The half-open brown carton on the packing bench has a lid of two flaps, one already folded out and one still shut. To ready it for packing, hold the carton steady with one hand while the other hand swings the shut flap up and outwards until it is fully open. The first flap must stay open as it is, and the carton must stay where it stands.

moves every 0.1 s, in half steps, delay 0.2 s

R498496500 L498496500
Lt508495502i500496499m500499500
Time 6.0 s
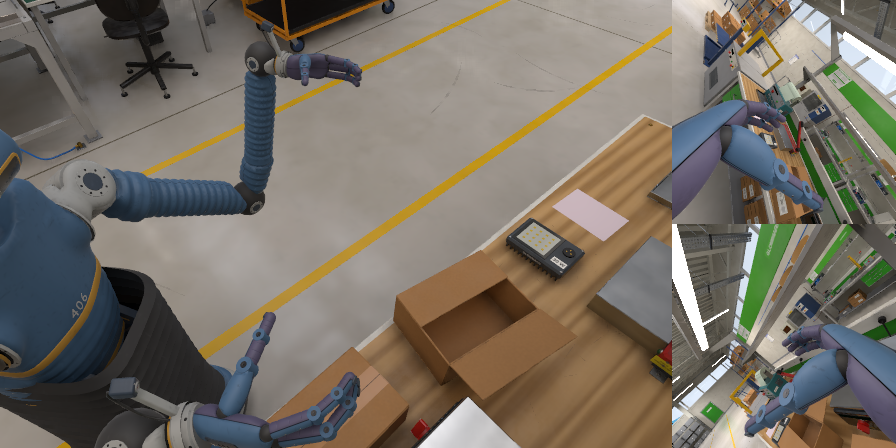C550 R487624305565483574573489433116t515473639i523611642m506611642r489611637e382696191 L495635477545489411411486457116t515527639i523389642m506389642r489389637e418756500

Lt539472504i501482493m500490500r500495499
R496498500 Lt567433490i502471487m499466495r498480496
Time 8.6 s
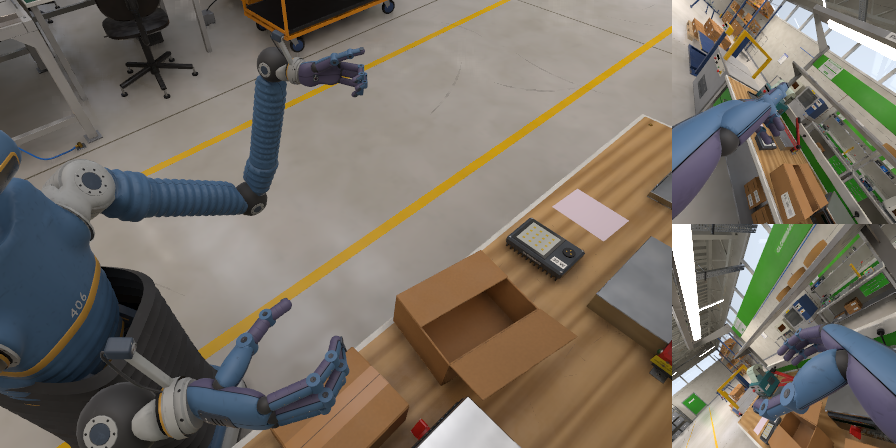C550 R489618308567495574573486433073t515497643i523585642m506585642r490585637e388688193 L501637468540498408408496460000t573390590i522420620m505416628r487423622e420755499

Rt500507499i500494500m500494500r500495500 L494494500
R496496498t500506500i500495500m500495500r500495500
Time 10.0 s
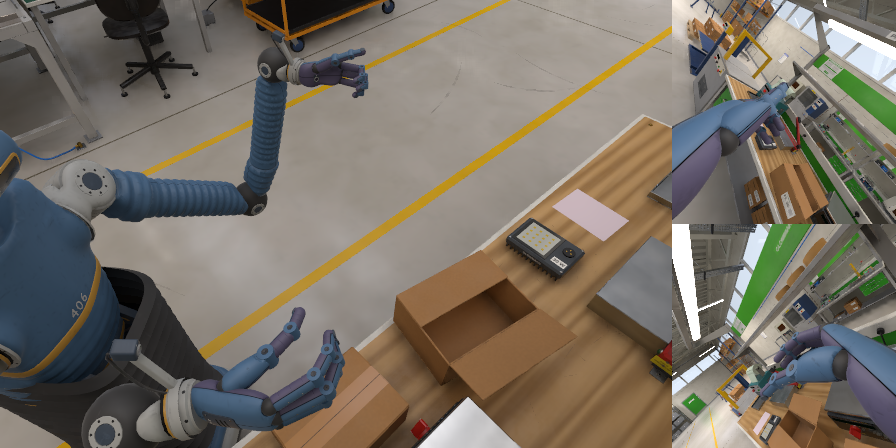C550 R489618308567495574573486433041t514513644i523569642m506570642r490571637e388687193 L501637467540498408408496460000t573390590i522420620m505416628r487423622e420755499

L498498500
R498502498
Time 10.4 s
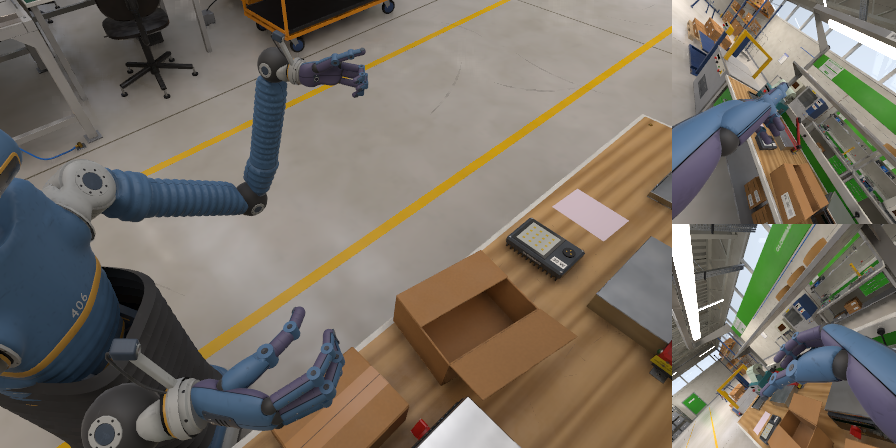C550 R489619309567495574573486433041t514513644i523569642m506570642r490571637e388687193 L501637468540498408408496460000t573390590i522420620m505416628r487423622e420755499

R494522488504498494500
R490524478502498494500
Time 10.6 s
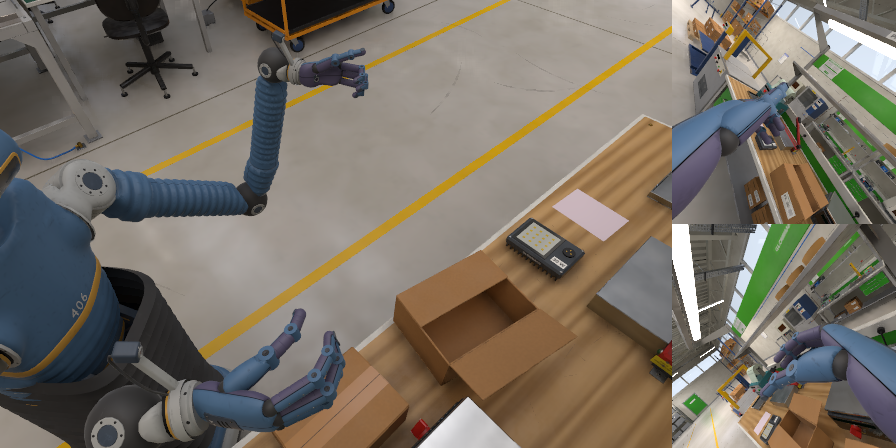C550 R489620308567494574573486433041t514513644i523569642m506570642r490571637e388688193 L501637468540498408408496460000t573390590i522420620m505416628r487423622e420755499

R484520470502496496500
R478514468500496498500e442500475
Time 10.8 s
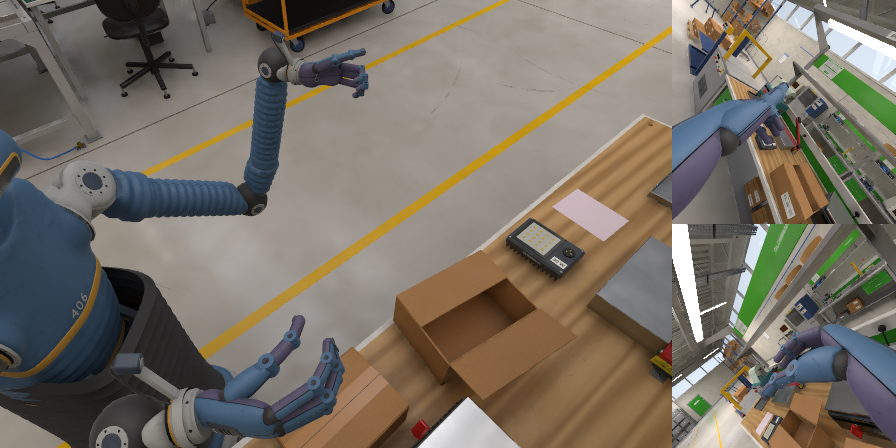C550 R489623306566491575573485433041t514513644i523569642m506570642r490570637e383692191 L502637467540498408408496460000t573390590i522420620m505416628r487423622e420755499

R476508468498496500500
R478498472
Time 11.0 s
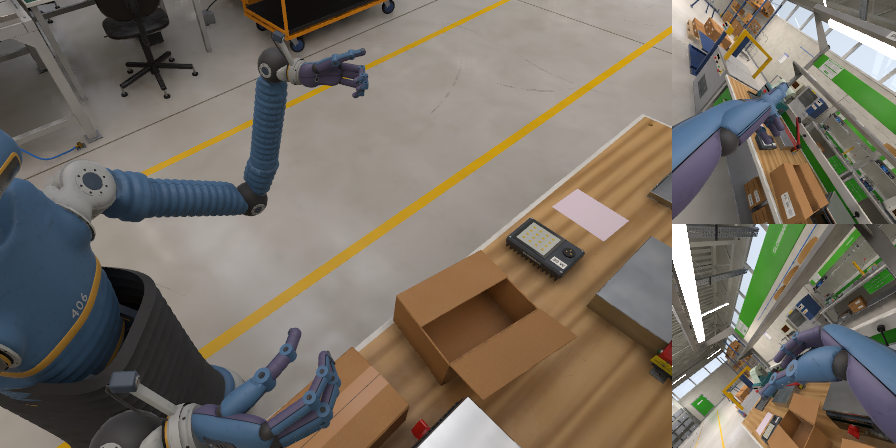C550 R487625304565491575574484434041t514513644i523569642m506570642r490570637e380693190 L501637467540498408408496460000t573390590i522420620m505416628r487423622e420755499

R480494474498496502500
R486492482
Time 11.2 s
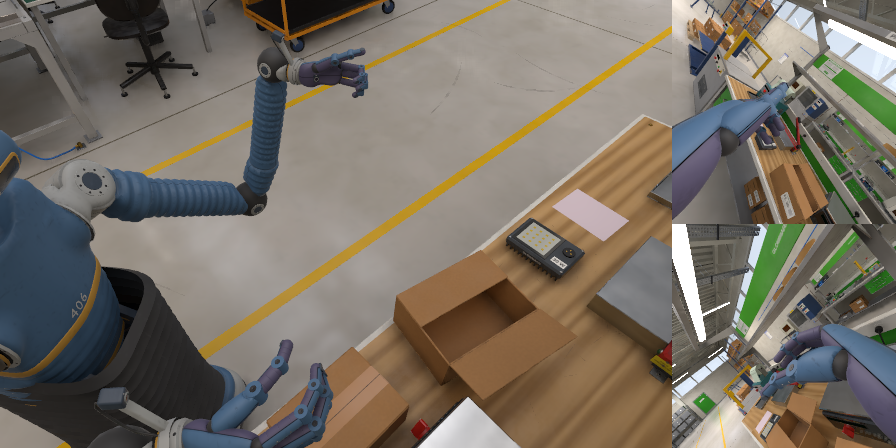C550 R485626300564491576575484435041t514513644i523569642m506570642r490570637e374691187 L501637467540498408408496460000t573390590i522420620m505416628r487423622e420755499

R492492492498498502500 L498496502
R496496500
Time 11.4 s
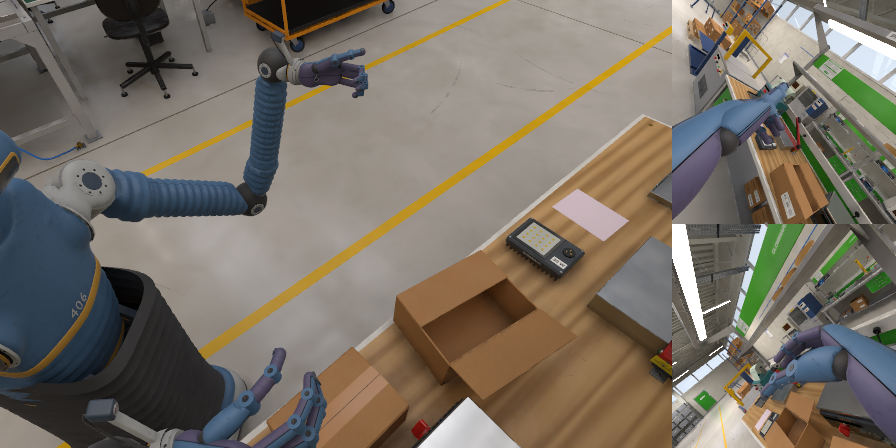C550 R483625298563492577576484436041t514513644i523569642m506570642r490570637e369690185 L501637467540498408408496460000t573390590i522420620m505416628r487423622e420755499

hold
hold
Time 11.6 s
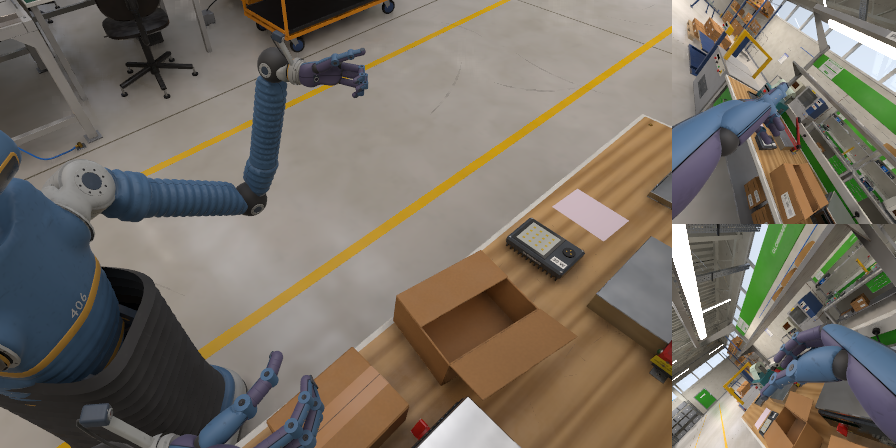C550 R483625297563493577576484437041t514513644i523569642m506570642r490570637e367688184 L501637468540498408408496460000t573390590i522420620m505416628r487423622e420755499

hold
hold
R496494502
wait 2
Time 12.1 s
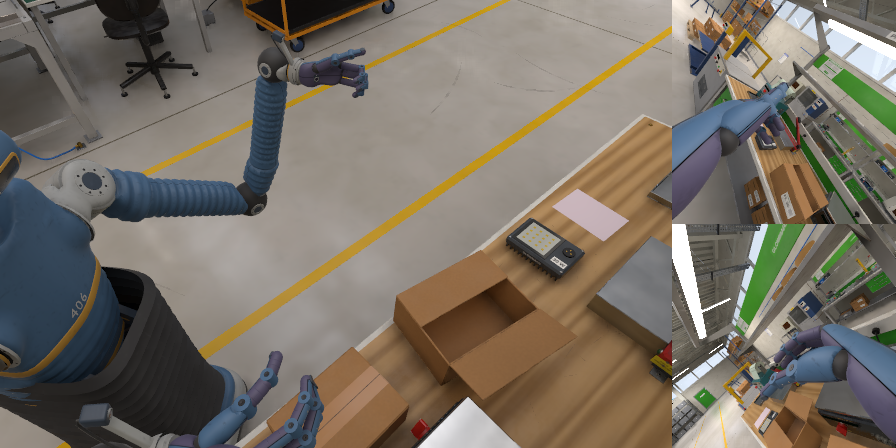C550 R482625297563493577576484437041t514513644i523569642m506570642r490570637e367688184 L501637468540498408408496460000t573390590i522420620m505416628r487423622e420755499

R498496500
hold
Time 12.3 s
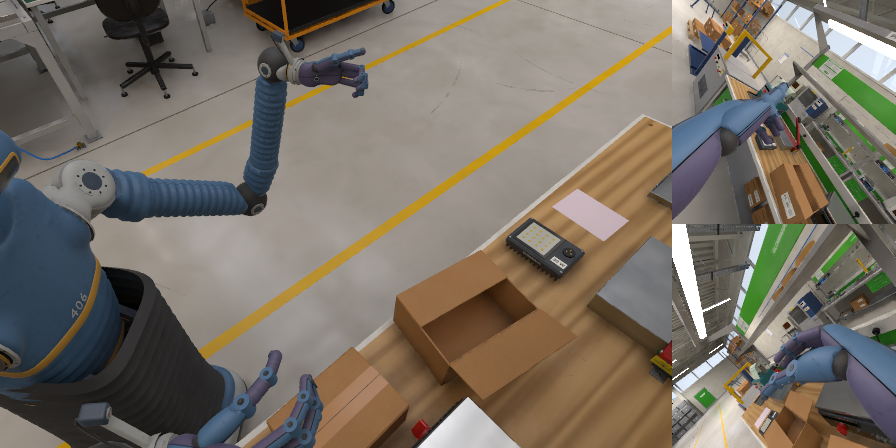C550 R482625298563493577576484437041t514513644i523569642m506570642r490570637e367688184 L501637468540498408408496460000t573390590i522420620m505416628r487423622e420755499

hold
R488474496492502508500 L514502476508504496500
R480450492486502514500 L534508452518506492500
R478432494480504516500 L547512432524508488500
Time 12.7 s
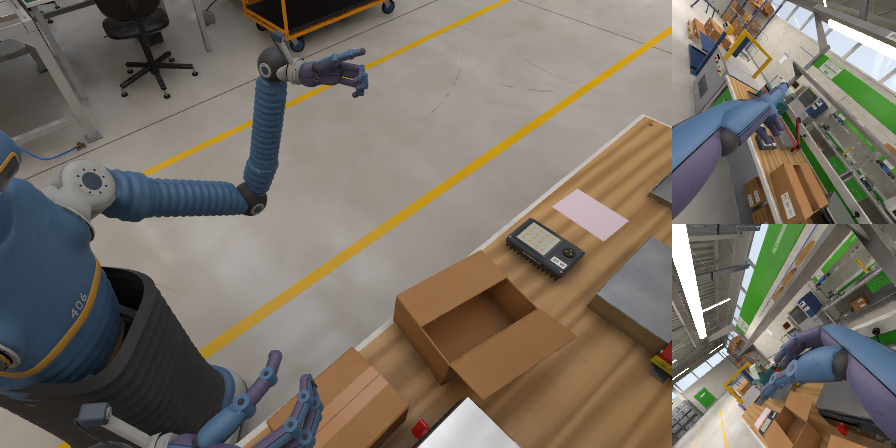C550 R482624297563496577576485437041t514513644i523569642m506570642r490570637e367687184 L503638466539499408408498461000t573390590i522420620m505416628r487423622e420755498

R484434502474506518500e530440506 L553518424528510486500
R494440514472506514500 L559522417530512486500
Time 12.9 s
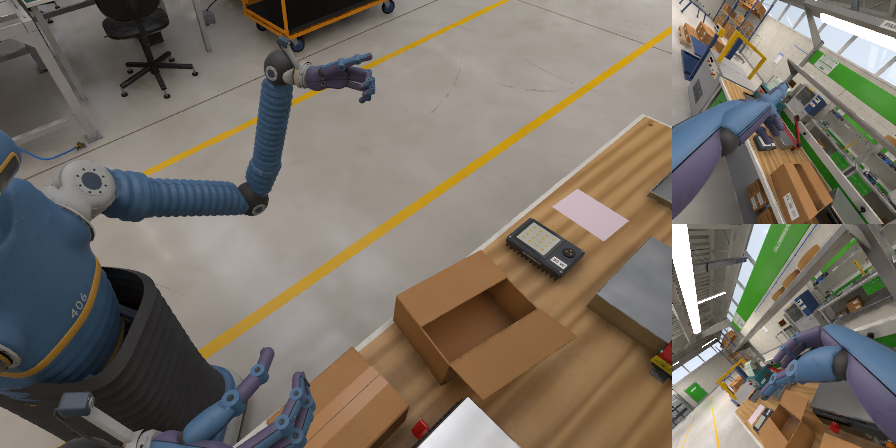C550 R480619296564502577576485437041t514513644i523569642m506570642r490570637e367683184 L506639461537504407407503463000t573390590i522420620m505416628r487423622e421754498

R504450528472508508500 L557520419530512486500
R518464542468510500500 L555520420530512486500
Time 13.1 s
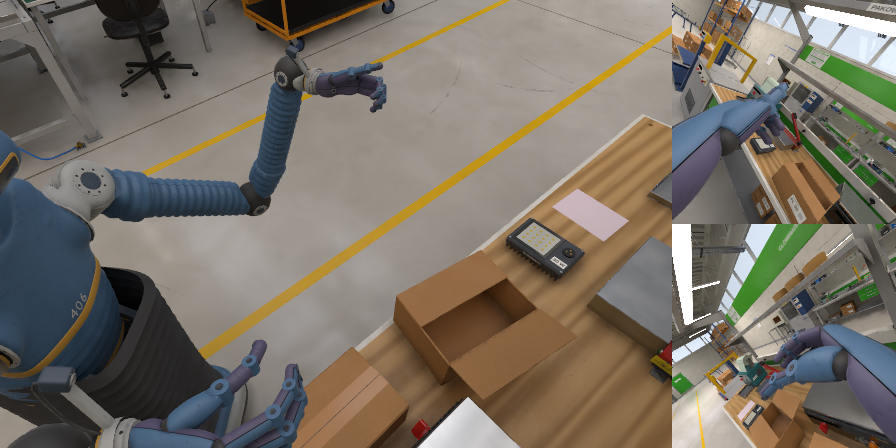C550 R479612297565516574576483437041t514513644i523569642m506570642r490570637e373674186 L514643450533515407406514469000t573390590i522420620m505416628r487423622e425752496

R530476556464510494500 L555522420532510486500e534480476
R551496572460512490500 L555524420532510486500
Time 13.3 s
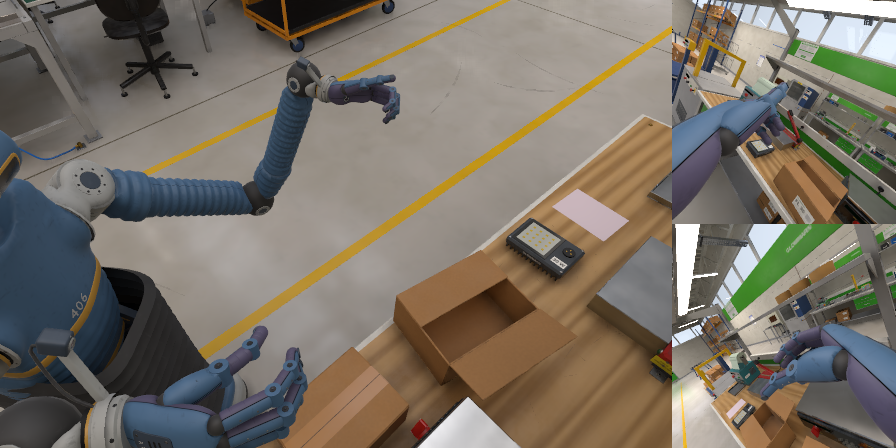C550 R480609300567523571574479436041t514513644i523569642m506570642r490570637e377672187 L518645444530521407406520474000t573390590i522420620m505416628r487423622e427751495

R567514585456514486500e607472563 L553526420530512486500
R577532591454512486500e603476569 L553528424530512486500
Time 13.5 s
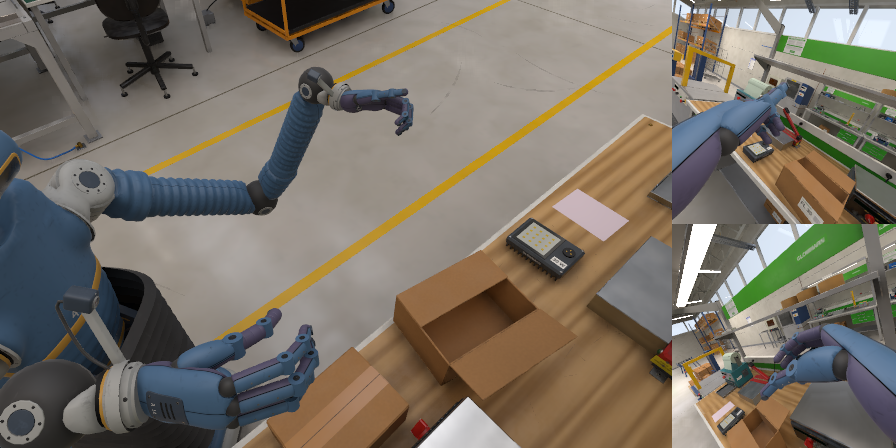C550 R485608305570530565571468437041t514513644i523569642m506570642r490570637e386668191 L524648435528531409406527480000t573390590i522420620m505416628r487423622e430748493

R577540589452510488500e593478569 L551528424530510486500
R575554581450508494500 L549528422532510486500
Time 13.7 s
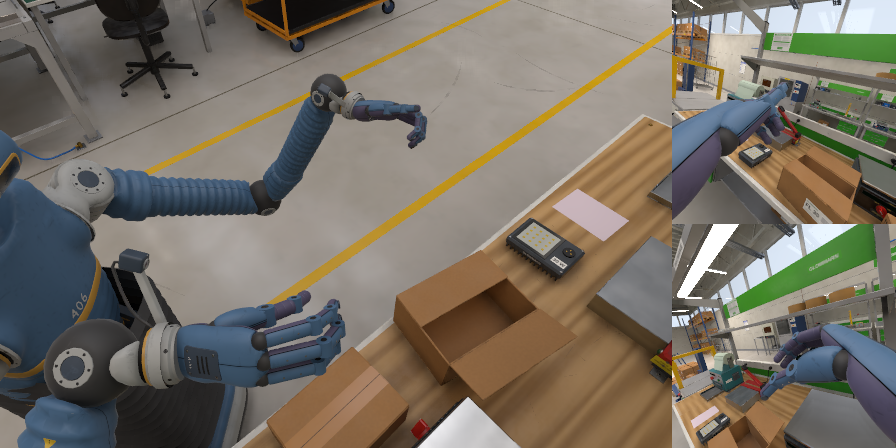C550 R495612316576539553565452442041t514513644i523569642m506570642r490570637e402663201 L532653425525541412407535490000t573390590i522420620m505416628r487423622e435744489

R573558573450504498500 L547530422532512486500
R571568563450500502500e558492553 L547532424532512486500
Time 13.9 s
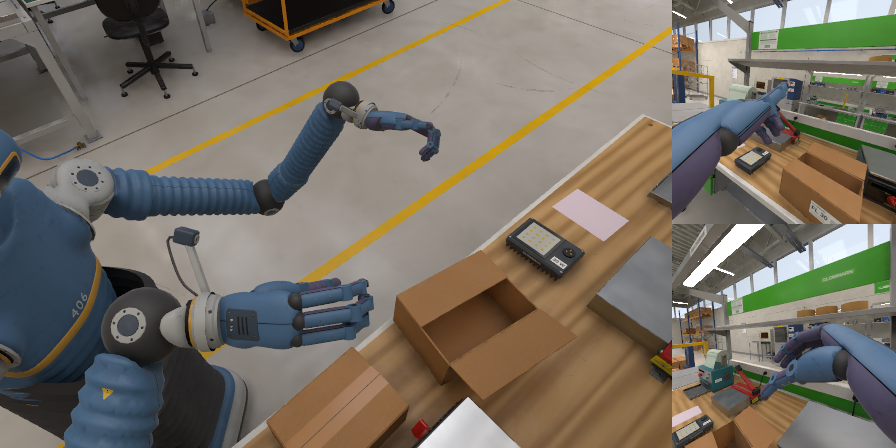C550 R502616323578544545563443448041t514513644i523569642m506570642r490570637e407662205 L536656419524548416408539496000t573390590i522420620m505416628r487423622e437743488

R568574555450498506500e548488548 L547534424532512486500
R564582545450494508500e538492540 L545536426532512486500
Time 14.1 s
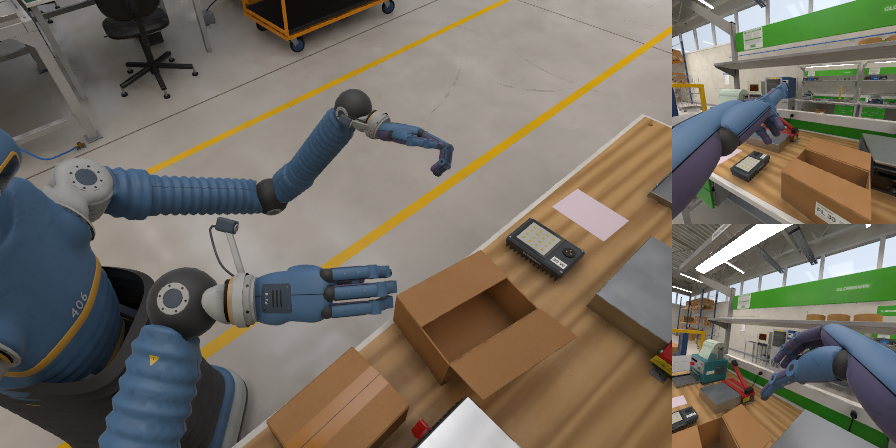C550 R510624330578552536563434459041t514513644i523569642m506570642r490570637e414661212 L541660411523556421410544506000t573390590i522420620m505416628r487423622e440740486

R560586539452490510500e532494536 L543536426532512486500
R558590531452486512500e526500528 L543536426532512484500
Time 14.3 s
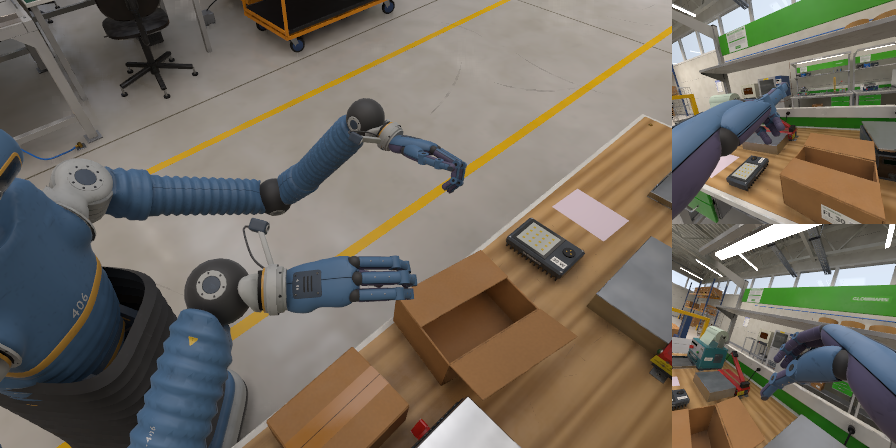C550 R519635336575562524566429476041t514513644i523569642m506570642r490570637e421658219 L548666401522566428414548517000t573390590i522420620m505416628r487423622e446736481

R554596526452484514500e524498528 L541542428532512484500
R552602520454480516500e522502526 L541546430532512486500
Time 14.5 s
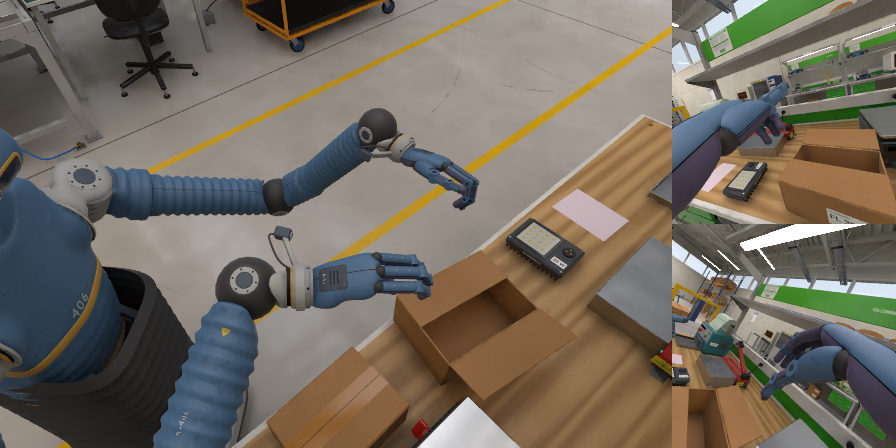C550 R524643339572567518569429487041t514513644i523569642m506570642r490570637e423658221 L551669396522571434417549525000t573390590i522420620m505416628r487423622e447734479

R548598514456476516500e518502522 L539544432532514486500
R544604508458474518500e516506518 L537548434532514486500
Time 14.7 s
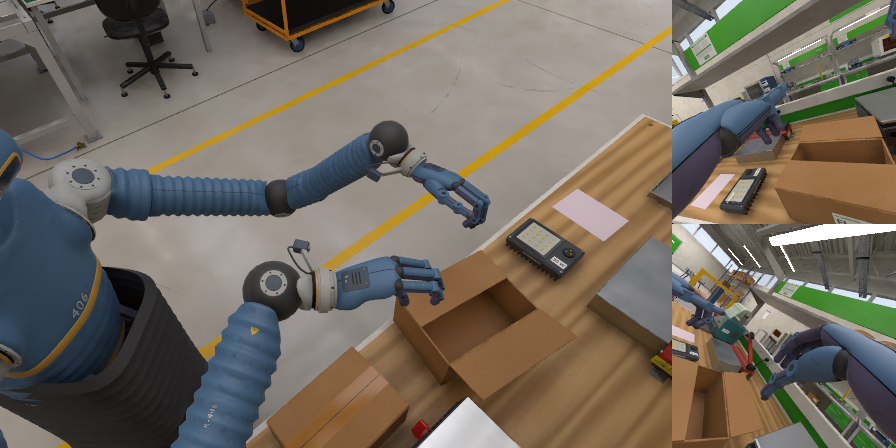C550 R530654341567573510573432504041t514513644i523569642m506570642r490570637e425657223 L556675389524578442421550534000t573390590i522420620m505416628r487423622e450732476

R542604506460472518500e514504516 L535548434532514486500
R536600500464472516500e512504514 L531546442530512486500
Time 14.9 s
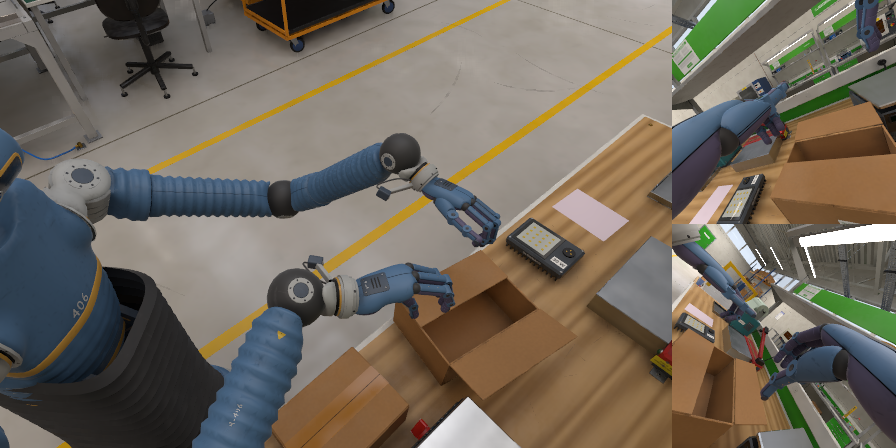C550 R536669342561580502577441526041t514513644i523569642m506570642r490570637e428657226 L562682380525584452426549547000t573390590i522420620m505416628r487423622e455728470

R530586498468472512500e512500516 L526538450526510486500
R522572496476478510500 L518538462520508490500
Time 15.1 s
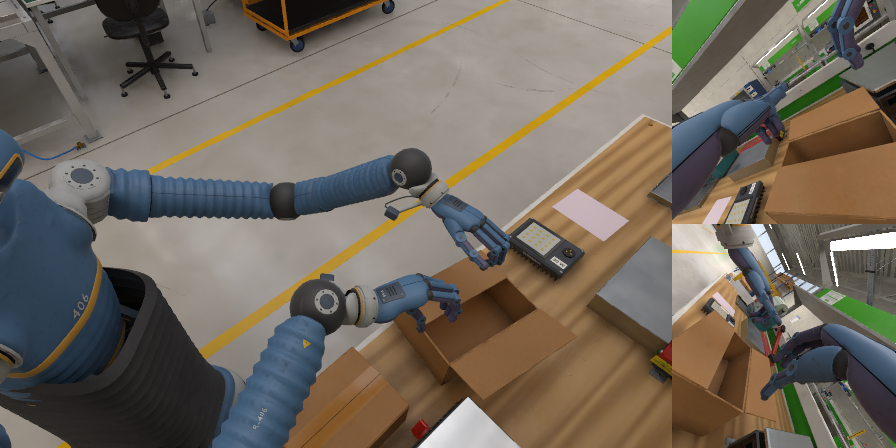C550 R539677342557582497577448538041t514513644i523569642m506570642r490570637e428657227 L565686376526587459430547554000t573390590i522420620m505416628r487423622e456727468

R516548498484484508500 L514522474514506494500
R506526500490492504500 L506510486508504496500
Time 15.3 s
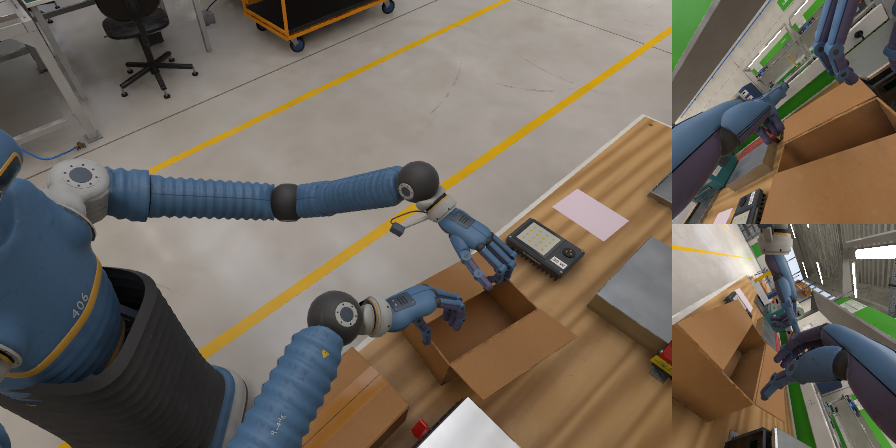C550 R542687341553584493575457550041t514513644i523569642m506570642r490570637e429656228 L568691371529589466434545560000t573390590i522420620m505416628r487423622e457725464

R500506500496496502500
hold
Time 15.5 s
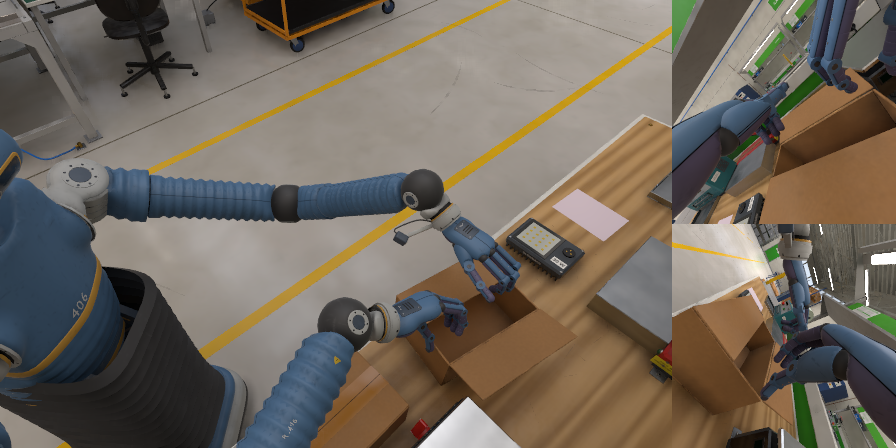C550 R543692341551585492573461556041t514513644i523569642m506570642r490570637e430656229 L569694369530590469436543564000t573390590i522420620m505416628r487423622e458723462

hold
hold
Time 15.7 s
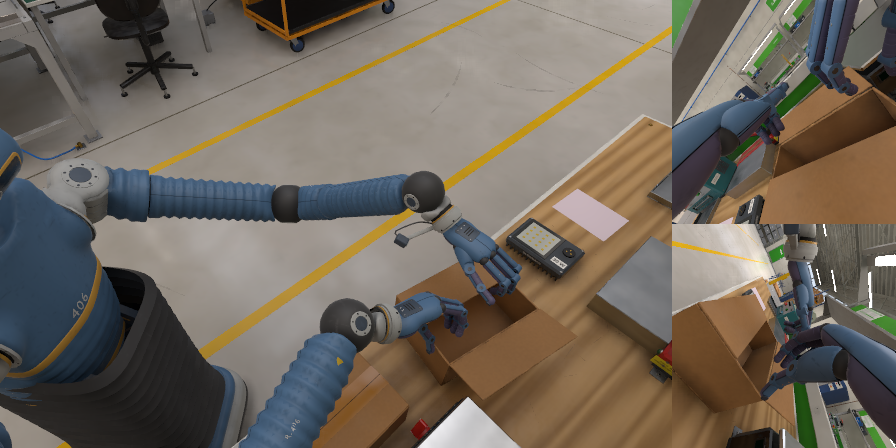C550 R544692341551585491573462557041t514513644i523569642m506570642r490570637e430656230 L569694368530590469437543564000t573390590i522420620m505416628r487423622e458723462

R498496500 L498498500
hold
L496494500
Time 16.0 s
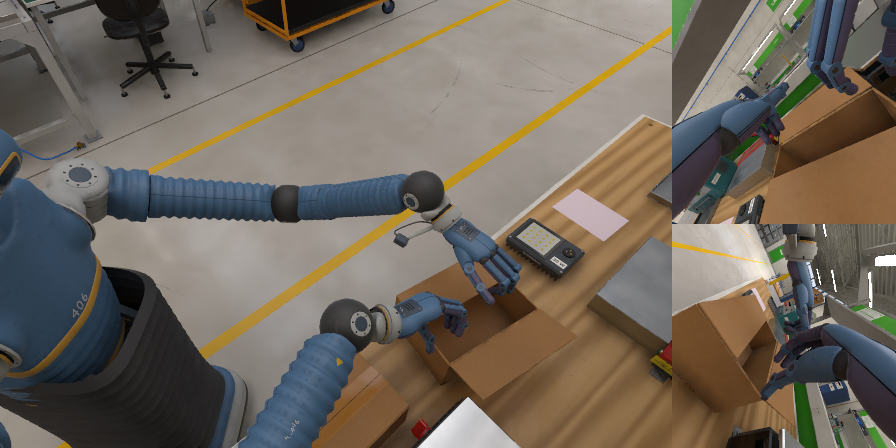C550 R543692341551586491573462557041t514513644i523569642m506570642r490570637e430656229 L569694368531590469437543564000t573390590i522420620m505416628r487423622e458723462

hold
hold
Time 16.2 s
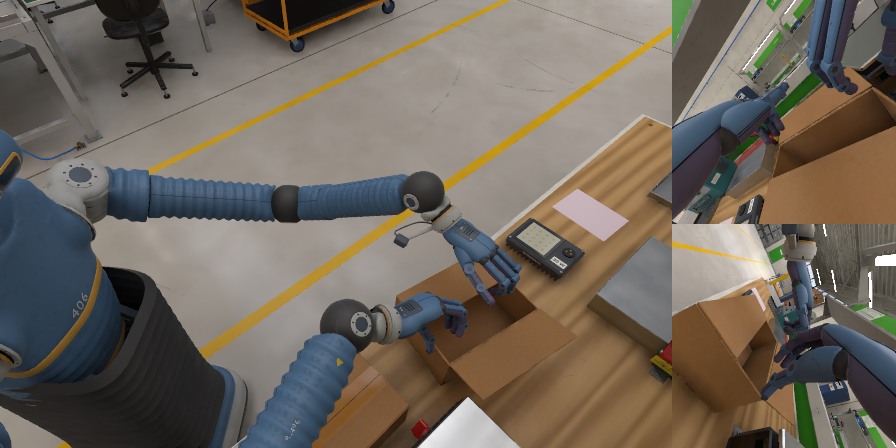C550 R543692341551586492573462557041t514513644i523569642m506570642r490570637e430656229 L569694368530590469437543564000t573390590i522420620m505416628r487423622e458723462

hold
R496512502t500502500i500499500m500499500r500498500 L494510502500500502500
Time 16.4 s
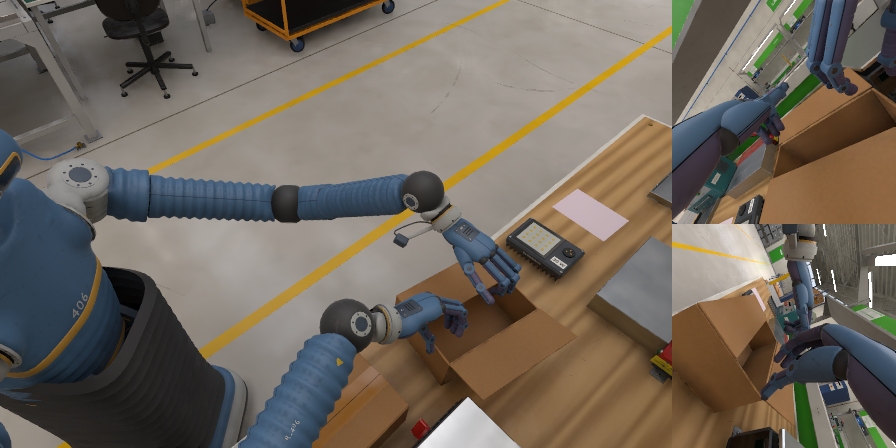C550 R543692341551586492573462557041t514513644i523569642m506570642r490570637e430656229 L569694368531590469437543564000t573390590i522420620m505416628r487423622e458723462

R492530504t500505500i500495500m500495500r500495500 L492526504
R492546506t500505500r500495500e508528504 L494536504502500502500
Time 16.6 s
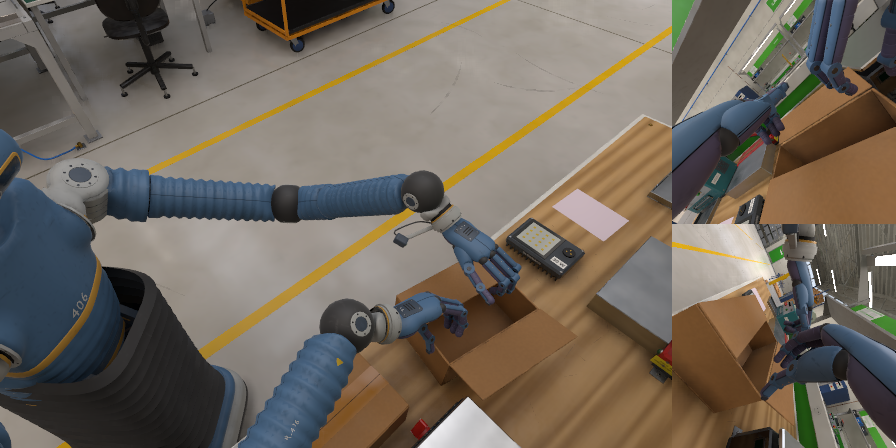C550 R543692341551585492573462557041t514513644i523569642m506570642r490570637e430657229 L569694368530590469437543564000t573390590i522420620m505416628r487423622e458724462

R494548504t500505500i500495500m500495500r500495500 L496538504502500502500
R496546502t500505500i500495500m500495500r500495500 L496540502504500502500
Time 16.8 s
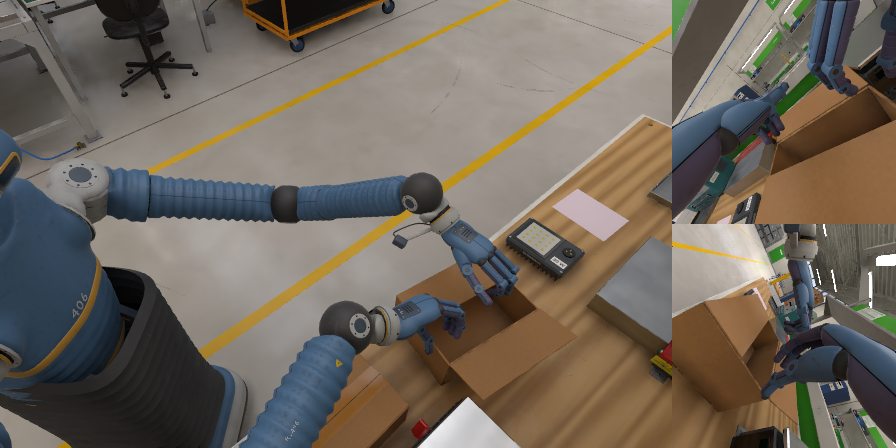C550 R543697341551586492573462557035t515517644i523566642m506567642r490567637e430660229 L568698369530591470436543564000t573390590i522420620m505416628r487423622e457726463

R496540500t500505500i500495500m500495500r500495500 L496538502504500502500
R496530502t500505500i500495500m500495500r500495500 L494536502502500502500
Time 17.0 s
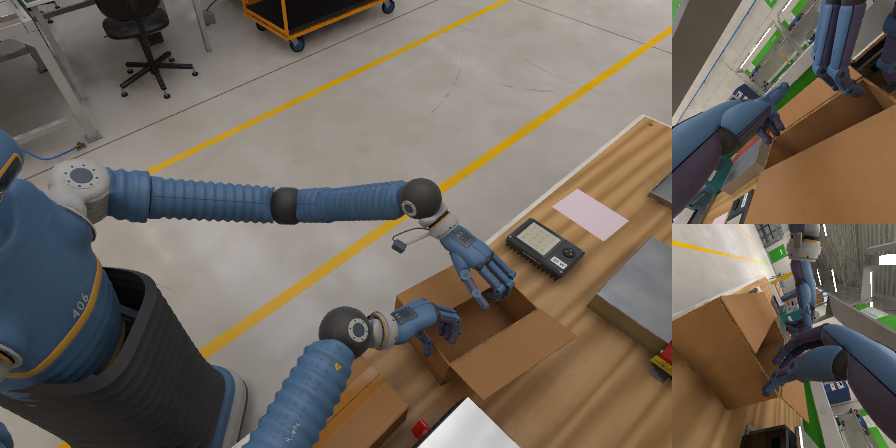C550 R542702342551586492573462557029t515520644i523563642m506564642r490564637e431663229 L568702369529591470436541565000t573390590i522420620m505416628r487423622e456728463

R496518502t500505500i500495500m500495500r500495500 L494536506502500502500
Rt500505500i500495500m500495500r500495500 L494534508502500502500
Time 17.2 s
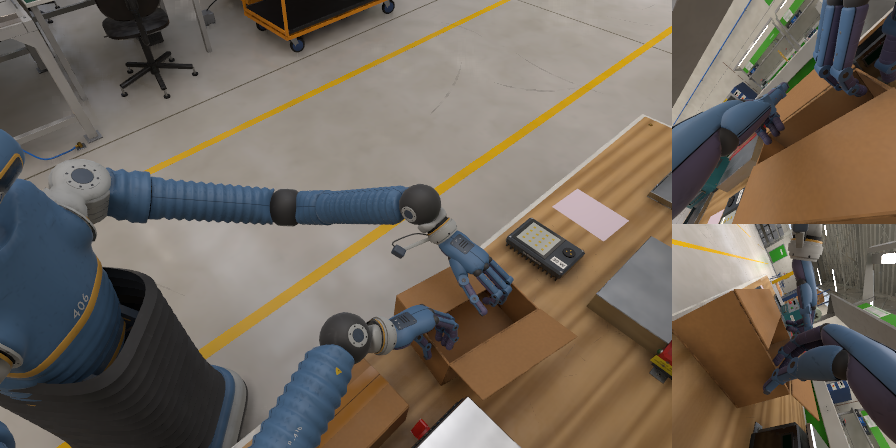C550 R542706342551586492573462557024t515522644i523561642m506561642r490562637e431664229 L568706369528592472436540565000t573390590i522420620m505416628r487423622e456729464

Rt500505500i500495500m500495500r500495500 L494528512
R498496500t500504499i500495500m500495500r500495500 L490522514
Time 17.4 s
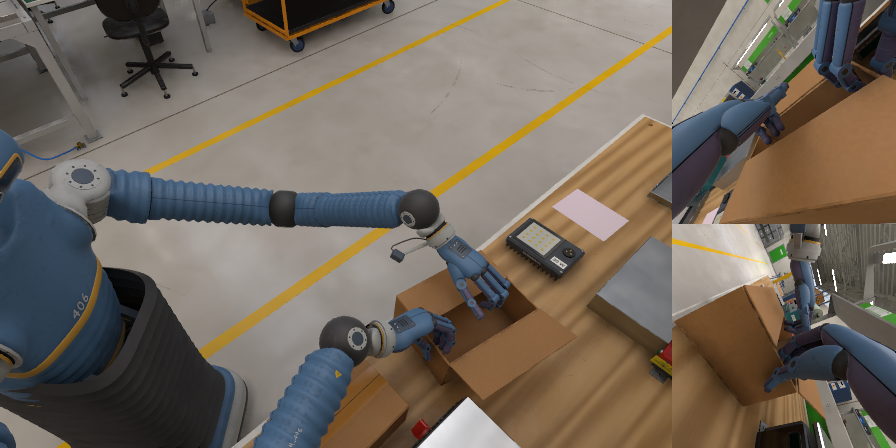C550 R542708342551586492573462557016t515526644i523557642m506558642r490558637e431666229 L567711370527592472435539566000t573390590i522420620m505416628r487423622e454732465

Rt500504499i500495500m500495500r500495500 L488514516
Rt500504499i500495500m500495500r500495500 L490506516
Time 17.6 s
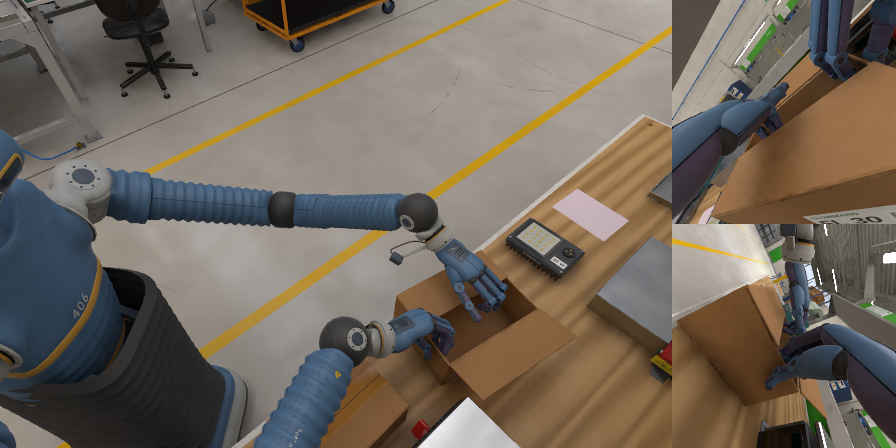C550 R542708342551586492573462557012t515528644i523554642m506555642r490555637e431666229 L567713371527592473435539566000t573390590i522420620m505416628r487423622e453733465

Rt500501500i500495500m500495500r500501500 L490496516
R498500500t500501500i500499500m500500499r500499499 L488486516
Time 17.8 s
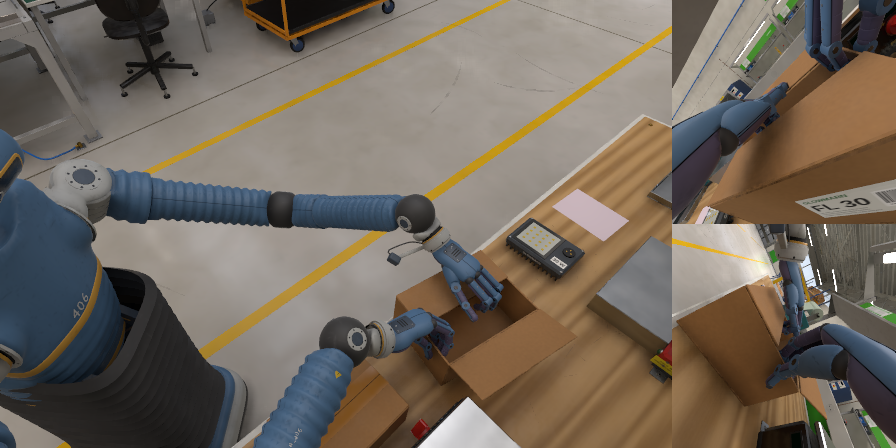C550 R542708342551586492573462557006t515531644i523551642m506552642r490553638e431666229 L566716372527592473435538566000t573390590i522420620m505416628r487423622e452735467

R498502500t500506500i499498498m500500499r500498499 L488478514
Rt501511499i499496497m500499498r500498499 L492470512
